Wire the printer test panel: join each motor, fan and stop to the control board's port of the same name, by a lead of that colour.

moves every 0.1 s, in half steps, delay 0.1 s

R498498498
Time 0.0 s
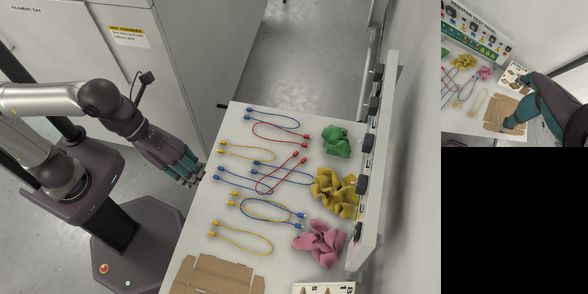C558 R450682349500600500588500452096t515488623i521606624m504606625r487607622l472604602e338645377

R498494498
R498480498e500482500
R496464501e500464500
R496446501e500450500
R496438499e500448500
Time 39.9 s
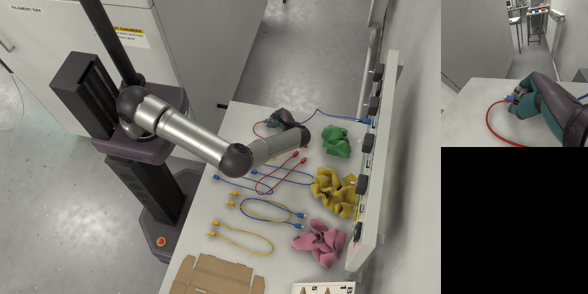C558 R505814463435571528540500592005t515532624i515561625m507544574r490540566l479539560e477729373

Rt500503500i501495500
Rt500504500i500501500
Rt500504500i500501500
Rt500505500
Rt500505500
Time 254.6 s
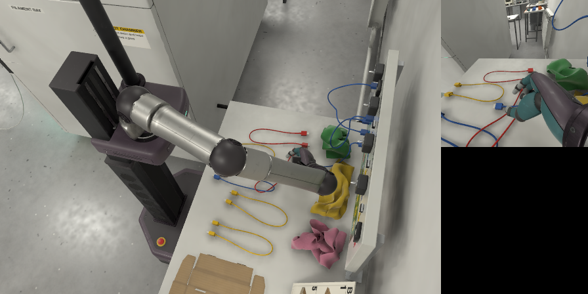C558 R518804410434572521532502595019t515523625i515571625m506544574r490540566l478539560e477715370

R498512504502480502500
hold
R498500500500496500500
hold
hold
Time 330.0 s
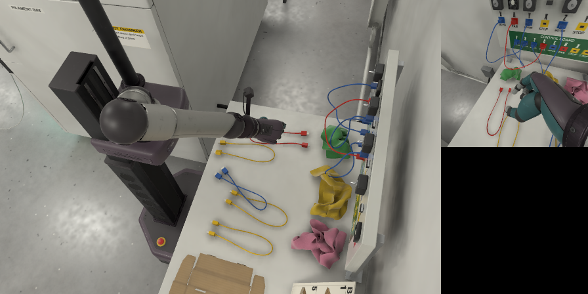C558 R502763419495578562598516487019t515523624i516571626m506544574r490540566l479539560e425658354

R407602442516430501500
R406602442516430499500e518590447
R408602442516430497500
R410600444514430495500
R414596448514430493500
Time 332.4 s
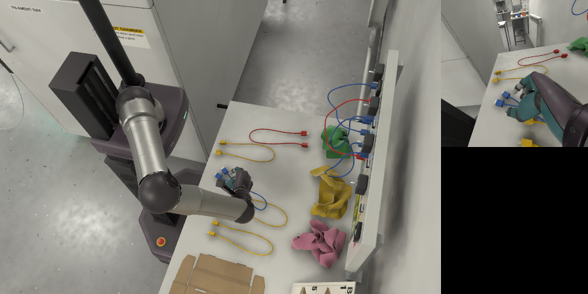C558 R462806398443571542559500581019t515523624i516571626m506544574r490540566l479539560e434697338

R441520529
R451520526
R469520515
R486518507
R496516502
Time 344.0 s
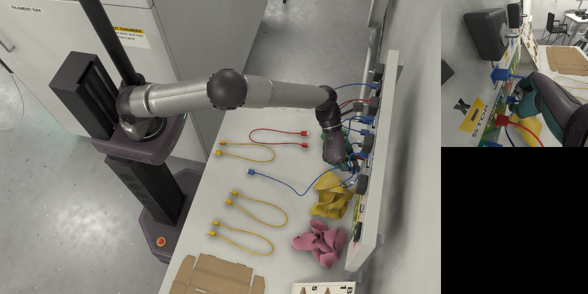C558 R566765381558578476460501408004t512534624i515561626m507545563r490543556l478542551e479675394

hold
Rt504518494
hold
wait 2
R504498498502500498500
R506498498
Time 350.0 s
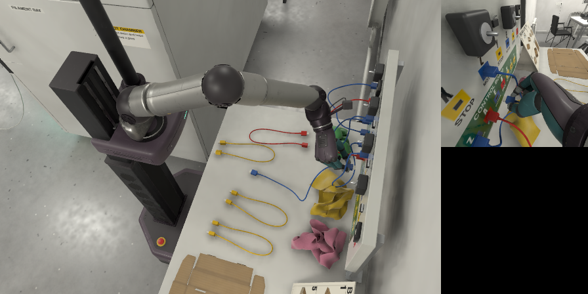C558 R561765383559577477465499406005t514533625i516560627m507545563r490543556l478542551e476671394

R518498493504514500500t502513496i502486495
R522500491504514500500i502486496
R518500493t502512497i502487496
R514496493506504496500
R508496494510502494500
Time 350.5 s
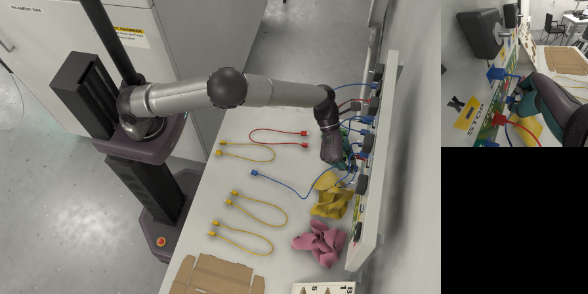C558 R565765381558578475458501409005t514532625i516560627m507545563r490543556l478542551e479675394

R504496494t502512497
Rm500500501
hold
Rt503513496i502486495
Rt503515496i502484495
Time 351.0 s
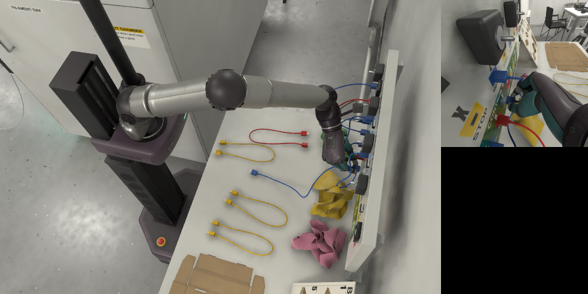C558 R566765381559578477458505409005t513532625i516560627m507545563r490543556l478542551e478675393

Rt503517495i503483494m500500499
Rt503518494i503481493
Rt503520493i503479492
Ri503479492
Rt503513496i502486495
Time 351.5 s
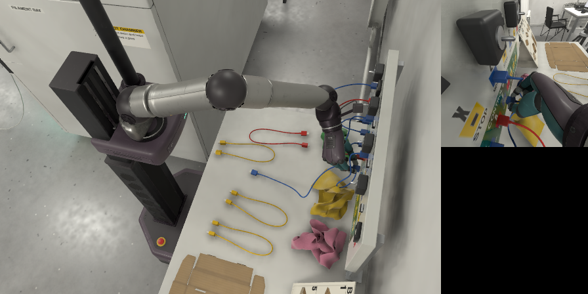C558 R566765381559577477458505409005t513533625i515560626m507545563r490543556l478542551e478675393

R504500498496502502500t503511497i502488496
R508502498490506504500m500500501
Rt503512497i502487496
Rt503514496i502485495
Rt504516496i503484495
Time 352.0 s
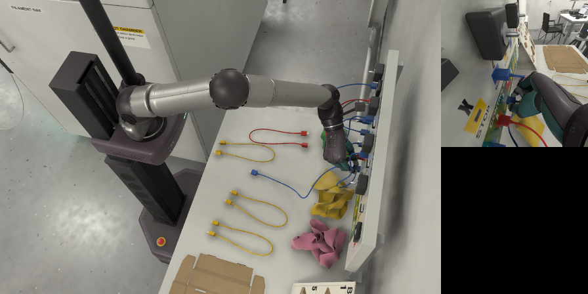C558 R567765381557578472455500410005t512533625i515560626m507545563r490543556l478542551e480677396

Rt504517495i503482494m500500499
Rt505518494i504480493
Rt505520494i504478492
Rt505519494
hold
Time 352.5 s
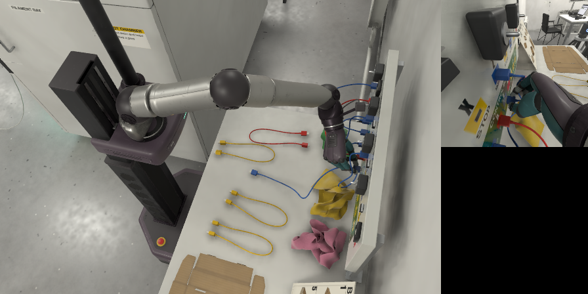C558 R567765381557577472455500411003t512535624i519561627m507545563r490543556l478542551e480677396

hold
hold
R506498498506500498500t505523492i501473489
R510498496510500496500t505524491i501472488
R512498497510500496500i502472488
R512500497
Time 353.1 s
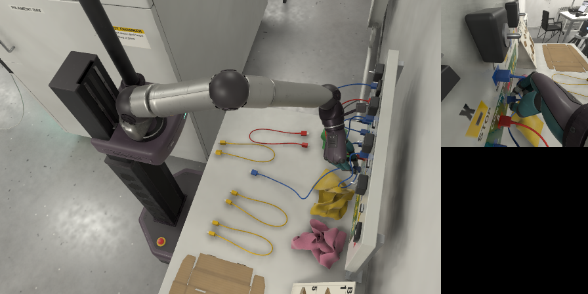C558 R567765380557578475455505411002t509536624i516561627m507545563r490543556l478542551e480677394

R512500499502500498500
R512500499
R512500499
hold
R502502500500498498500
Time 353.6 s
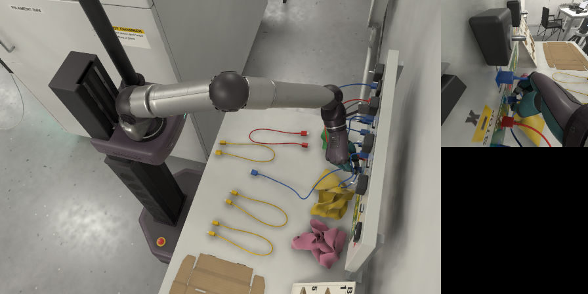C558 R568765380557578475454505411002t508536624i515561627m507545562r490543556l478542551e480678394

R496502502500494498500
R494502502
hold
hold
hold
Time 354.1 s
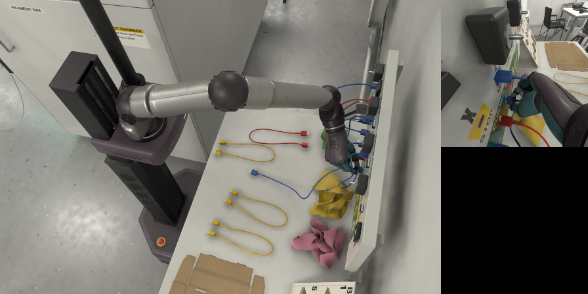C558 R568765380558578476456505410003t511535624i515561627m507545562r490543556l478542551e479677394

hold
hold
Rt505516494i503480492m500500502r500499502l500499501
Rt504500498i501497497m500499506r500498506l501499503
Rt504490500i500508499m500497508r500498505l501497506
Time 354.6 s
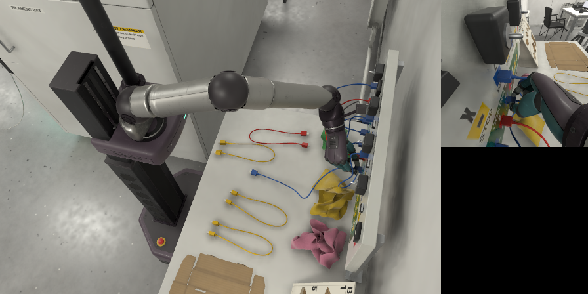C558 R568765380558578476457505410005t512533624i515561626m507545565r490542559l478541552e479677394

Rt503489500i500510499m499499508r500499507l501498507
Rt502490501i499511500
Rt500496500i499508500m500500502r500499503l500500502
Rm500500502l500500501
Rt500501500r500500501
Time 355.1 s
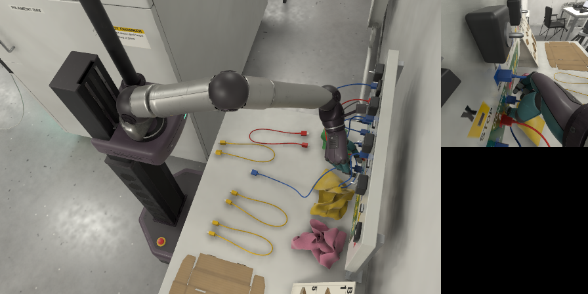C558 R568765381558578476457505410021t515523624i515574625m506543574r490540566l479539559e479677394

hold
R496496498i500499500
R486488501i500498500
R470480507i500498500
R447476518i500498500
R429476529i500498500
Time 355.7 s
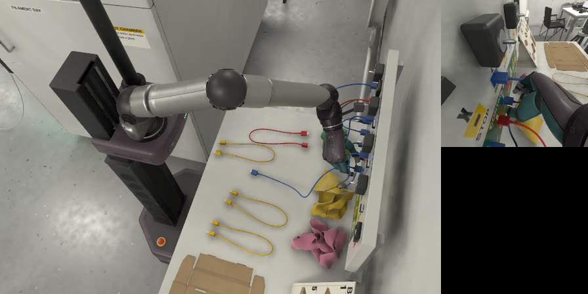C558 R564763382559578476457505410020t515523624i515572625m506543574r490540566l479539559e477673393

R414478542i500498500
R406480548
R406484544502492504500
R412488534502482508500
R415494522505466514500e445448476
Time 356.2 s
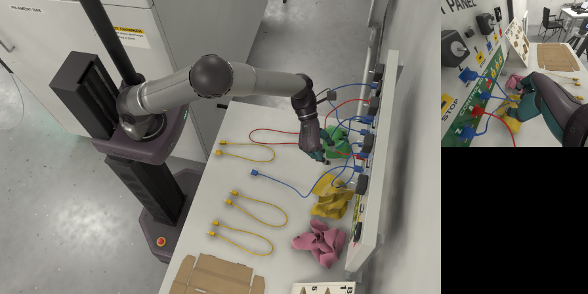C558 R544759392558579481463505407019t515523624i515571625m506543574r490540566l479539559e469660394

R415500514507450518500
R418506508511440521500
R424510507513436519500
R432516505515434515500
R438520503516434511500
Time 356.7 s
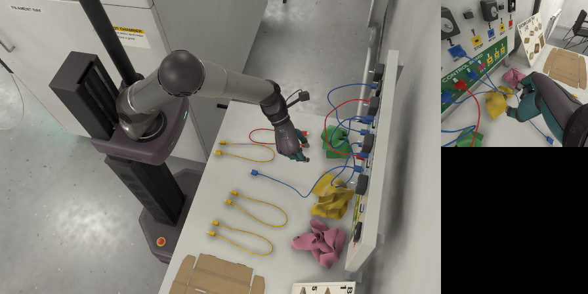C558 R529761395550586509501510400019t515523624i515571625m506543574r490540566l479539559e453648386

R444524502518434507500
R450526502520434505500
R456530502520434503500e443506433
R460530502520434499500
R464532502522434497500
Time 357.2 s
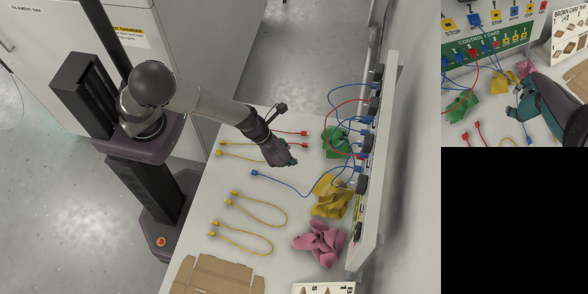C558 R518767397534584542547523415019t515523624i515571625m506543574r490540566l479539559e439647374

R468532501522436495500
R472534501522436493500
R476534501520436491500
R478534501521436489500
R482534501519434487500
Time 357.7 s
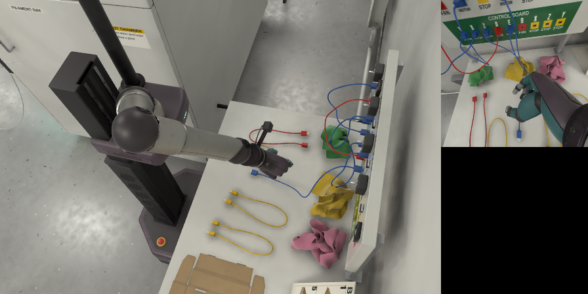C558 R511774398510574566582531452019t515523624i515571625m506543574r490540566l479539559e430661354

R482536501519434487500
R484538501519436487500
R484538503517436487500
R484538505517436487500
R486538505515434485500
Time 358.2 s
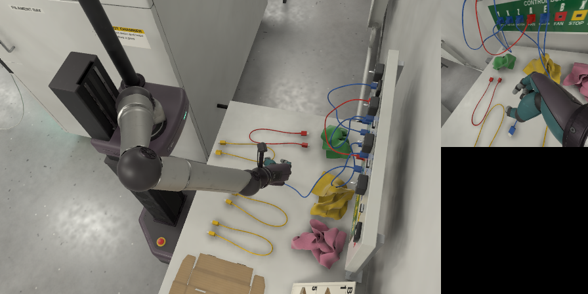C558 R506782399482565574597525501019t515523624i515571625m506543574r490540566l479539559e430679342

R486540505513434485500
R486540505511434484500e552574496
R486540507511434484500
R488542509509434484500
R488544509507434484500
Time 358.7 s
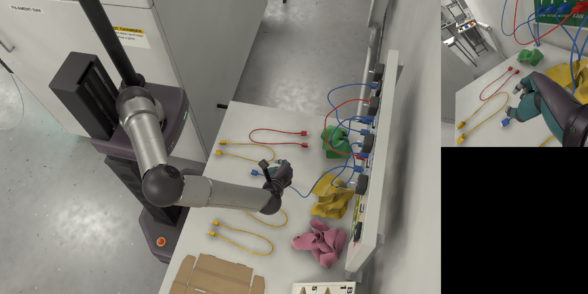C558 R503791400455563563586512550019t515523624i515571625m506543574r490540566l479539559e440696341

R488546509505434484500
R486546509505436484500
R488542509503442484500
R490538510501450486500
R490534510500460490500
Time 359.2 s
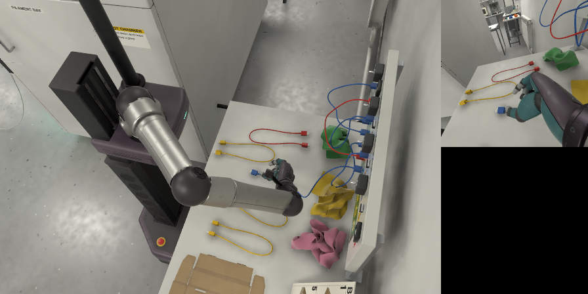C558 R500801401439568540556501583019t515523624i515571625m506543574r490540566l479539559e453708347

R492532508500470492500
R494524506500482496500
R496514502498490496500
hold
hold
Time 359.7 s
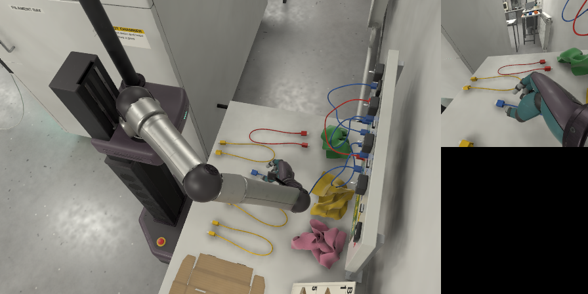C558 R498806401436571531543500590019t515523624i515571625m506543574r490540566l479539559e458712350

R498498502500500500500
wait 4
R498500502
hold
hold
R475508513500496500500
R455518522500494500500
R445524526498494500500
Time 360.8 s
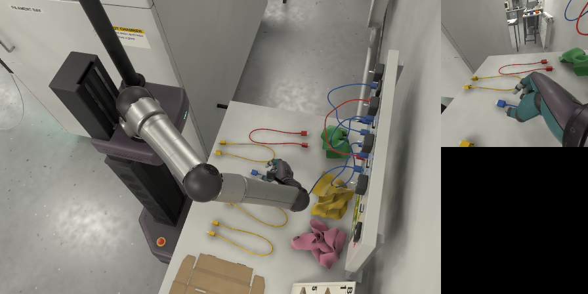C558 R495807403435570530542500591019t515523624i515571625m506543574r490540566l479539559e457712349

R453526522498494500500
R471530515
R486532507
R494528502
R498520500
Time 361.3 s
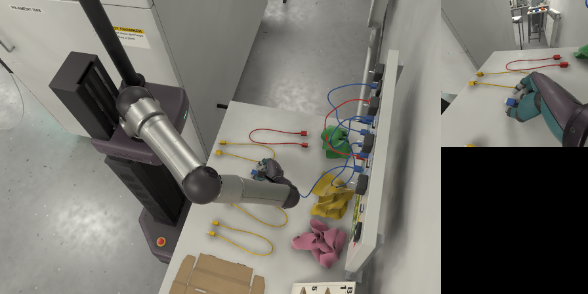C558 R489814406435570528539500592019t515523624i515571625m506543574r490540566l479539559e457715349

R498512500
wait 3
Rt499502500i500498500
Rt499505500i500495500
hold
Rt499505500i500495500
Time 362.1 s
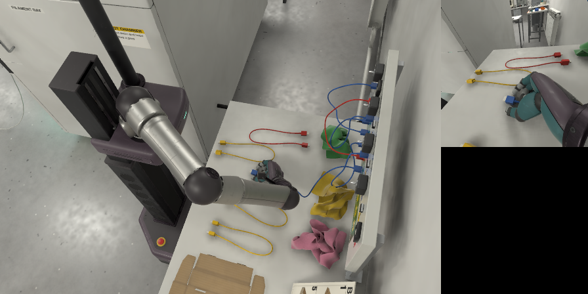C558 R489815406435570528539500592015t516526625i515569625m506543574r490540566l479539559e457716349

Rt499505500i500495500
Rt499505500i500495500
Rt499505500i500494500
R498490500t499505500i500494500
R498474500t499502499i500497499
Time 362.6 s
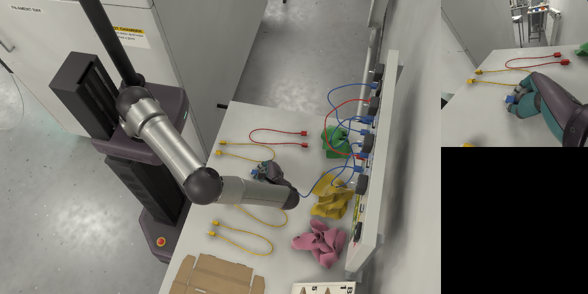C558 R489815406435570528539500592006t516531625i516562626m506543574r490540566l479539559e457716349

R498448502t500511497i501489497m500500499r500500498l500500499
R498424502t501516495i502485495m500500497r500500497l500500497
R498430500t501514496i502487496l501500497
R498458500m500500497r500500497
Rm500500497r500500497l501501498
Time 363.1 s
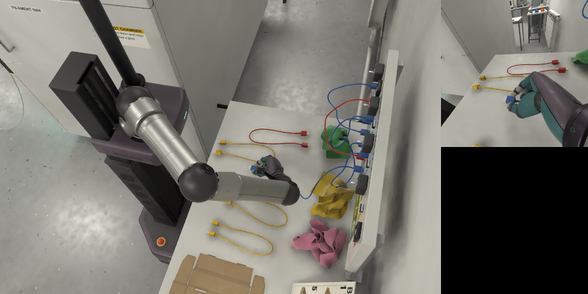C558 R489804406435571527539501592004t515533625i515561626m506544572r490540563l479539557e455706348

Rm500500497l500500498
Rm500500497r500500497l500500498
Rm500500497l500500498
R498498500m500500497r500500497l500501498
R500490496500510500500
R502478490500522500500m500500497r499501498l500501498
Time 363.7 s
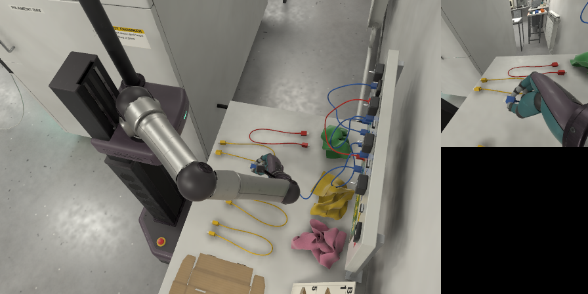C558 R489803406435570528539500592004t515533625i515561626m506544566r491540558l479540553e455706348

R505466478500540500500
R510458464498554500500
R514452457498564502500m500501499r500501499l500501499
R518444451498568502500
R518438451500570500500
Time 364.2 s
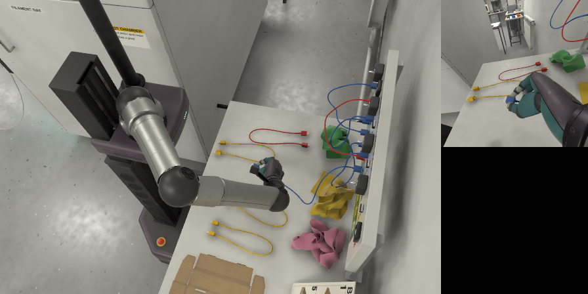C558 R492795401447570548568502573005t515533625i515561626m506545563r490541557l478541551e439697340

R520432451500570500500r500502499
R520426451498570500500
R522422453498570500500
R522416455498570500500
R524414457500570498500
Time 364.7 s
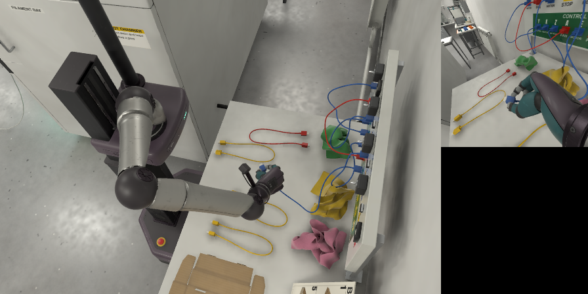C558 R498779391478571567596502529005t515533625i515561626m506545563r490543556l478542551e418683338

R526412459500568498500
R526410461500568498500i502487496
R528410461498570498500
R530410463498570498500
R532414465498570498500t501514496i502485495
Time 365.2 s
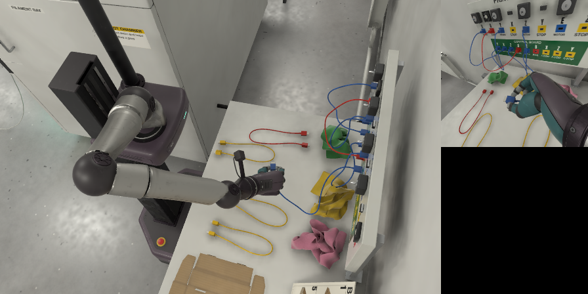C558 R506760381515572568597501477005t515533625i515561626m506545563r490543556l478542551e401669343

R533416467500570498500t501513496i502487496
R535422468500570496500t502516495i503484495
R539426468500570496500t502518494i503482494
R543434468500570496500t502521493i503480492
R547440468500570496500t503523492i504478491
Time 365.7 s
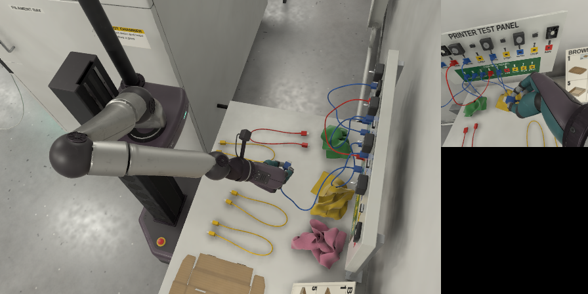C558 R515743373549571551572500431004t515533625i516560626m506545563r490543556l478542551e396660349

R551452468500568496500t503525491i505476490
R556462466498568496500t503525490i503475489
R562474467498570498500
R566486465500570498500
R572500463500570498500
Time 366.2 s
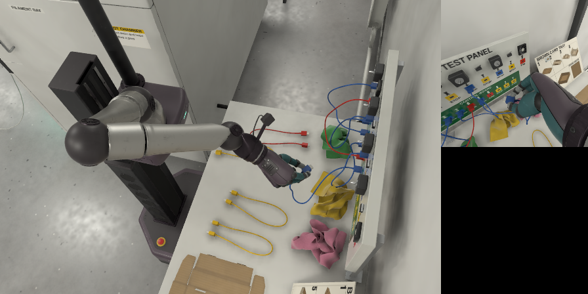C558 R528734364569570519528499404003t514534624i520560626m506545563r490543556l478542551e414656353

R578516461500570496500
R576526465500566498500t507524491i500475489e646554512
R571532471500558498500
R563532475500546498500t509524491
R557528479500536498500t507524491i504477490
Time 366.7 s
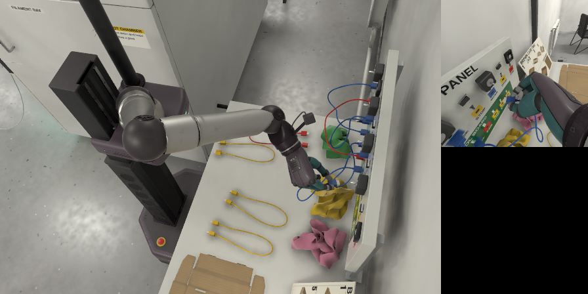C558 R544738355571568486480500402004t515534625i515560626m506545563r490543556l478542551e443666356

R541518486500524500500t504522492i504479492m500500499
R522510493t500515495i500485494
Rt501512496i496487495
Ri500487496
Ri502488496
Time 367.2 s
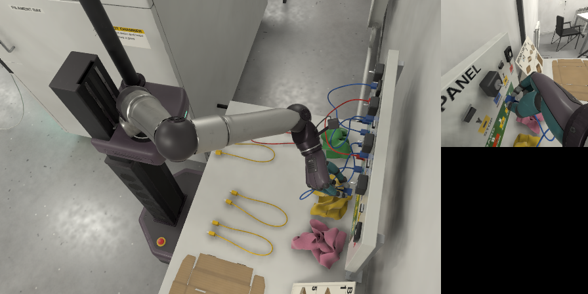C558 R551741352569568476467500406005t517533625i515561626m506545562r490543556l478542551e450670358

hold
hold
hold
hold
Rt500512497i502487496
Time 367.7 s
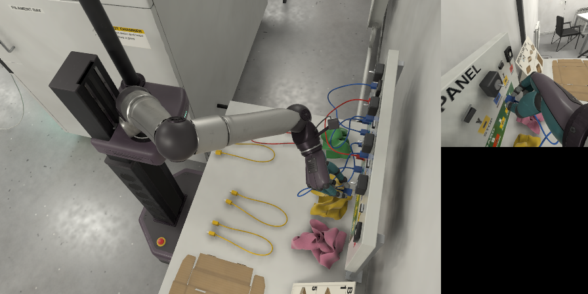C558 R551741352569568476467500405005t518533625i515561626m506545562r490543556l478542551e451671358

hold
hold
hold
hold
R498498500t499513496
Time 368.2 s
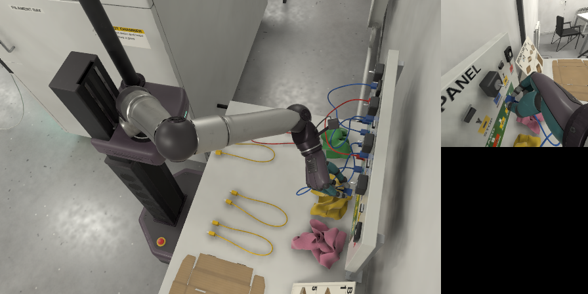C558 R551741352569568476467500405005t517533625i515561626m506545562r490543556l478542551e450671358

hold
hold
hold
hold
hold
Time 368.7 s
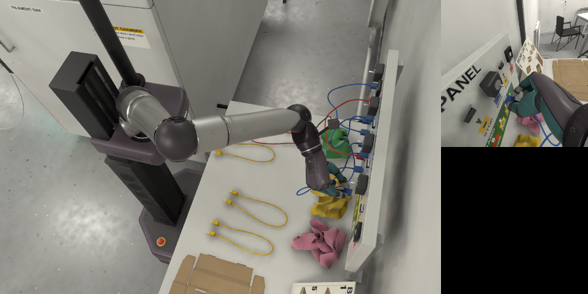C558 R551741352569568476467500405005t516533625i515561626m506545562r490543556l478542551e450671358

R508498498492492508500
R518498495483484515500t500511496
R524498493485486515500t500511497i502488497
R520498495t500510497i502489497
R516498495504500500500m500500501
R510496494510500496500
